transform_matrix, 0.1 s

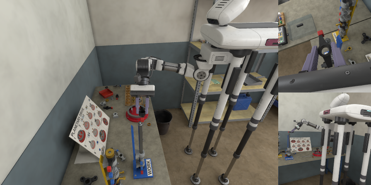R 628 464 409, 0 71 -71, 100 0 0, 30. Base. Camera 590 980 845, 8 -84 -54, -100 -7 -3
matrix: -0.002 1.000 -0.004 0.628 0.706 0.004 0.708 0.464 0.708 -0.001 -0.706 0.409; gripper: 0.030
base: 0.000 0.000 0.000

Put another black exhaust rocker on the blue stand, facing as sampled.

matrix: -0.002 1.000 -0.002 0.634 0.706 0.003 0.708 0.488 0.708 0.000 -0.706 0.406; gripper: 0.019
